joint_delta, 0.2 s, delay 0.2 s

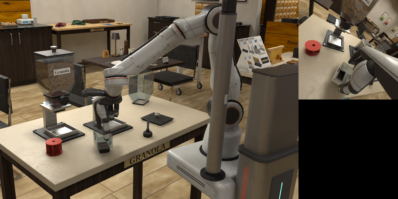R joints -67 5 121 -63 66 88, 362 384 942, 0 -1 -100, 98 -20 0, 64, tips 21 8 177, 21 126 178, 9 62 105, -14 57 94, -30 55 85. Torso joints 473. Camera -812 937 1506, 79 -53 -31, -55 -84 3

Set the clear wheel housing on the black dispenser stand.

R500523511492476540501t500500500i500500500m499500500r500500500l501500500
